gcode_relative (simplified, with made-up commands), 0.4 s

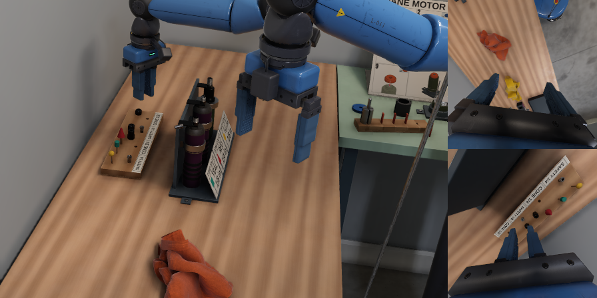R 286 -743 130, 0 1 -100, 100 -2 0, 23. L 626 -121 393, 0 0 -100, 0 100 0, 94. Base. Camera 1371 385 881, -68 -54 -50, -66 75 8

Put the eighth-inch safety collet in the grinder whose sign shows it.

T1 G91 G1 X0.2 Y-0.6 Z-5.5
T2 G91 G1 X0.2 Y0.0 Z-5.3
